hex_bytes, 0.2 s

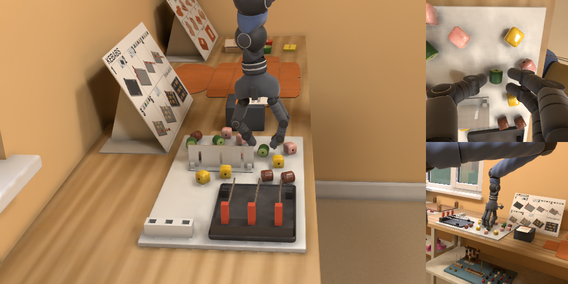R 102 593 1358, 10 99 -2, 97 -10 -22, 35, tips 0 -29 176, 15 28 178, -15 28 178. Base. Camera 651, -2 40 92, 100 4 0

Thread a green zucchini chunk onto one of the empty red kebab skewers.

7FF7E18AD7FF7FC835C53800800800800800800800800800800800800
